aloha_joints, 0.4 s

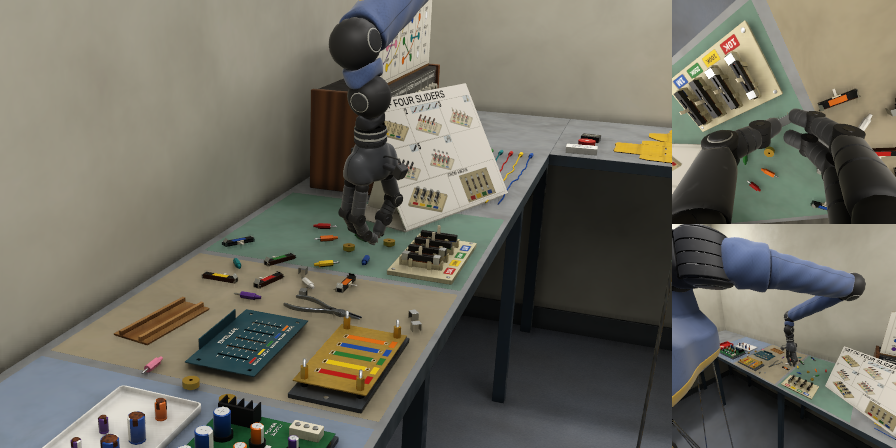R joints 83 65 -113 114 -74 -16 110, 546 -494 940, -9 -14 -99, 87 47 -15, 5, tips 0 -14 176, 15 15 178, -15 10 176. Torso joints 925. Base. Camera 902 998 1465, -18 -93 -32, -98 18 2
[1.455, 1.142, -1.974, 1.981, -1.293, -0.278, 1.912, 0.03, 0.000, -0.014, 0.176, 0.015, 0.015, 0.178, -0.015, 0.010, 0.176, 0.925, 0.000, 0.000, 0.000]

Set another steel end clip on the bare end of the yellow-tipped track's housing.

[1.437, 1.276, -2.011, 2.065, -1.277, -0.346, 1.824, 0.00, 0.000, -0.009, 0.175, 0.015, 0.007, 0.175, -0.015, 0.010, 0.176, 0.924, 0.000, 0.000, 0.000]
